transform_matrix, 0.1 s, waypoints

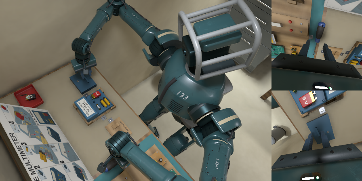R 402 -325 91, 0 1 -100, 100 9 0, 28. L 408 137 116, 0 0 -100, 22 -98 0, 45. Base. Camera 496 311 970, -29 -44 -85, -91 41 10
right matrix: -0.088 0.996 -0.002 0.402 0.996 0.088 0.012 -0.325 0.012 -0.001 -1.000 0.091; gripper: 0.028
left matrix: 0.976 0.219 0.003 0.408 0.219 -0.976 -0.003 0.137 0.002 0.003 -1.000 0.116; gripper: 0.045
base: 0.000 0.000 0.000

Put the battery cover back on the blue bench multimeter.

right matrix: -0.261 0.965 -0.006 0.404 0.965 0.261 0.013 -0.338 0.014 -0.002 -1.000 0.091
left matrix: 0.976 0.219 0.003 0.408 0.219 -0.976 -0.003 0.136 0.002 0.003 -1.000 0.116
base: 0.000 0.000 0.001
